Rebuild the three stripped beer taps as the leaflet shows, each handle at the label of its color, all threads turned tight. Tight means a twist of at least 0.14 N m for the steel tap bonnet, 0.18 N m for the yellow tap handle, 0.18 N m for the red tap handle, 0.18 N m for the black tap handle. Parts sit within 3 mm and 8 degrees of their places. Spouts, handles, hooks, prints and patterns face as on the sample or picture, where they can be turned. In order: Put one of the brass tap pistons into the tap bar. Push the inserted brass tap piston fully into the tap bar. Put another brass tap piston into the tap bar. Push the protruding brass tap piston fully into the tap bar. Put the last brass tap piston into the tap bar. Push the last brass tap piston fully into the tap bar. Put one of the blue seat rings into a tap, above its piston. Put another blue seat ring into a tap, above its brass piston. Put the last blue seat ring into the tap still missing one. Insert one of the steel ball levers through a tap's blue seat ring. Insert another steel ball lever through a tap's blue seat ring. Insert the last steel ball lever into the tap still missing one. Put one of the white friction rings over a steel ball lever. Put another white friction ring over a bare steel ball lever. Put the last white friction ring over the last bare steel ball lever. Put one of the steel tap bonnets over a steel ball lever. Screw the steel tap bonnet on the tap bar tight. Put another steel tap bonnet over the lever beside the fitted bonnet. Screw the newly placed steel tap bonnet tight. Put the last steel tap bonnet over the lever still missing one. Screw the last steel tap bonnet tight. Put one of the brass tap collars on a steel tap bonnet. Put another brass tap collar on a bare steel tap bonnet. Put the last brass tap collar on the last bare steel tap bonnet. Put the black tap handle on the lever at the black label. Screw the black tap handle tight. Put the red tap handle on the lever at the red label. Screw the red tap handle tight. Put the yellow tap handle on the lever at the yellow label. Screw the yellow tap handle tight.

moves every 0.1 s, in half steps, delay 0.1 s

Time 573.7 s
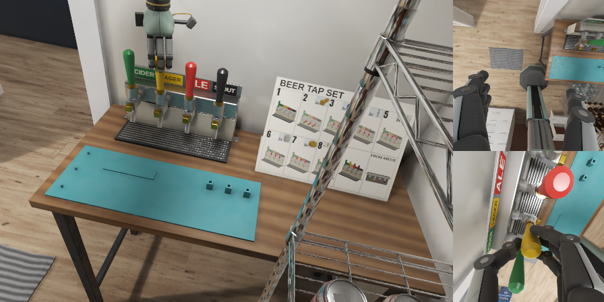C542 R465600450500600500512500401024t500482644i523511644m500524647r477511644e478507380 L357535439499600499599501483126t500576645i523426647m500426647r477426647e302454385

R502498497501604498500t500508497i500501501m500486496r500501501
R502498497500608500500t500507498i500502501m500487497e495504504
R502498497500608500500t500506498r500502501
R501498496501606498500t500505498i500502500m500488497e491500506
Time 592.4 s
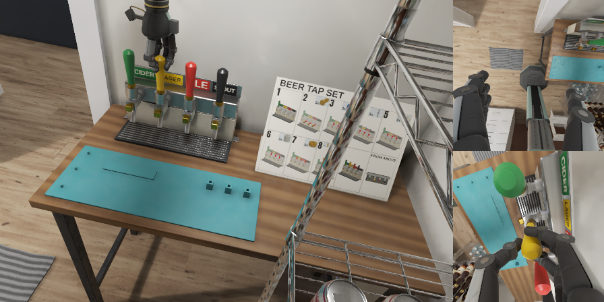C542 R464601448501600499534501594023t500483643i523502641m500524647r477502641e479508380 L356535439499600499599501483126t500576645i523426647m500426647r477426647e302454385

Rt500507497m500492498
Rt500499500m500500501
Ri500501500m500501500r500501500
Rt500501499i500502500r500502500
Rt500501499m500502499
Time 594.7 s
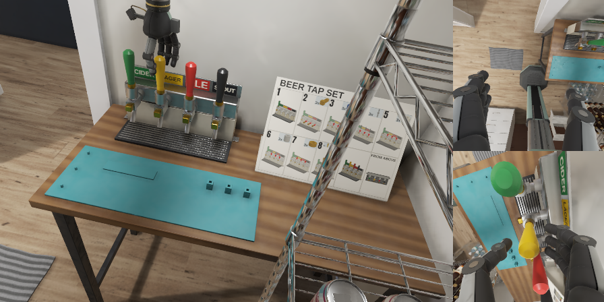C542 R465601449500600499534501594056t500463645i523536647m500536647r477535647e479508380 L356535439499600499599501483126t500576645i523426647m500426647r477426647e302454385

R499466497500480500500e486464503
R498448499500472500500e484458501
R499440494499466502500
R497454479499464502500
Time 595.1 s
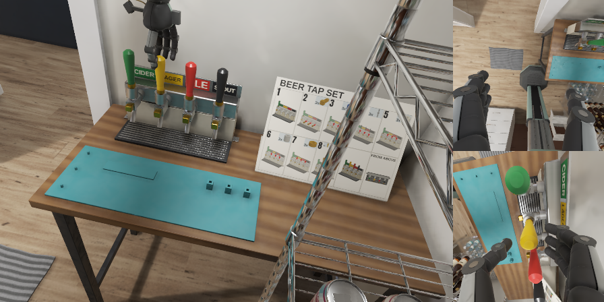C542 R465594449500600499521501598056t500463645i523536647m500536647r477535647e478501379 L357535439499600499599501483126t500576645i523426647m500426647r477426647e302454385

R494474462500464500500
R491486450500464500500
R491492443500464500500
R490496440500464500500
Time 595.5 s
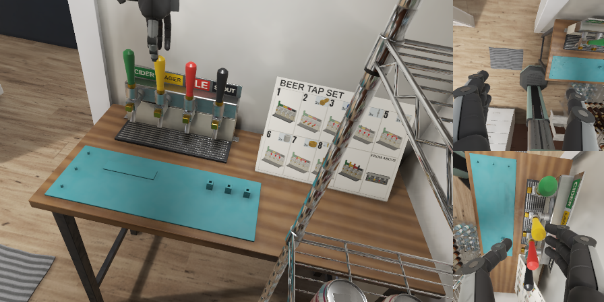C542 R463587441500600499490501600056t500463645i523536647m500536647r477535647e485495372 L356535439499600499599501483126t500576645i523426647m500426647r477426647e302454385

R489498442499464502500
R490498444499464502500e522488474
R489496442500464500500
R488496443500464500500
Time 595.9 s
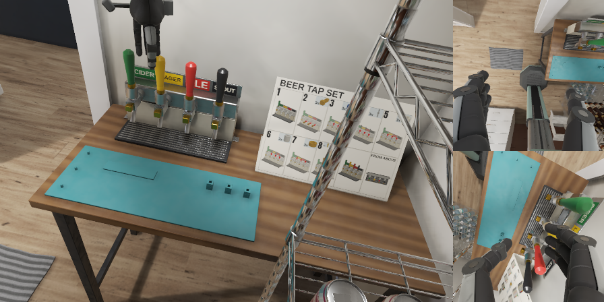C542 R462587430500600500467501594056t500463645i523536647m500536647r477535647e491493366 L357535439499600499599501483126t500576645i523426647m500426647r477426647e302454385

R491496446497466501500
R492496451497470501500
R492498458500476500500
R493498471500482500500
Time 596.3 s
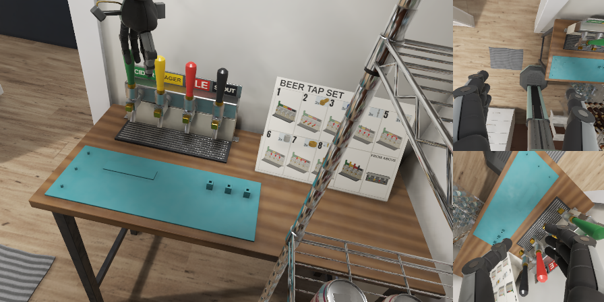C542 R460587419501600499444501583056t500463645i523536647m500536647r477535647e496492359 L357535439499600499599501483126t500576645i523426647m500426647r477426647e302454385

R494498481500488500500
R495498489500494500500
hold
hold
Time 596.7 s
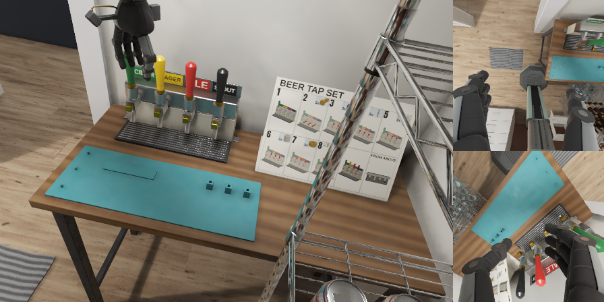C542 R459587414501600500436501577056t500463645i523536647m500536647r477535647e498492357 L357535439499600499599501483126t500576645i523426647m500426647r477426647e302454385

hold
hold
hold
hold
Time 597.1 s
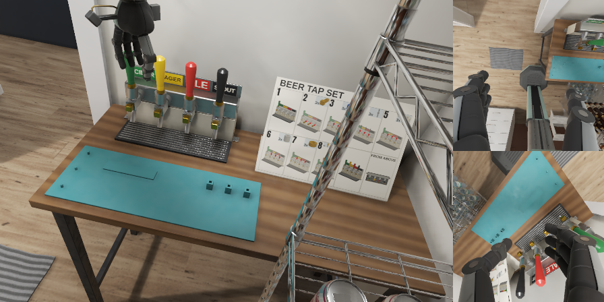C542 R459587414501600500436501577056t500463645i523536647m500536647r477535647e498492357 L357535439499600499599501483126t500576645i523426647m500426647r477426647e302454385

hold
hold
hold
hold
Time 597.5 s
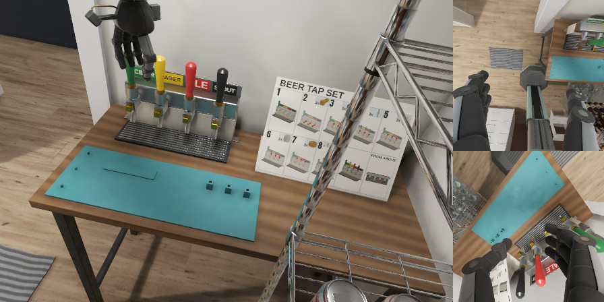C542 R459587414501600500436501577056t500463645i523536647m500536647r477535647e498492357 L357535439499600499599501483126t500576645i523426647m500426647r477426647e302454385

done
